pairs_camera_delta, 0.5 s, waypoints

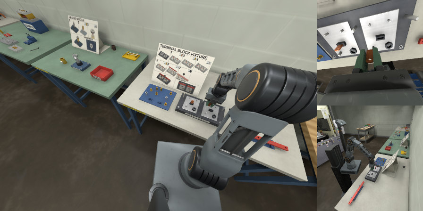R 325 -13 670, -1 56 83, 90 37 -24, 17. Base. Camera 671, 0 -56 -83

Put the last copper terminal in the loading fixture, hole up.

position x=+34 y=+26 z=+22 rotation rx=+0.0 ry=+0.1 rz=-0.7 grip=-17
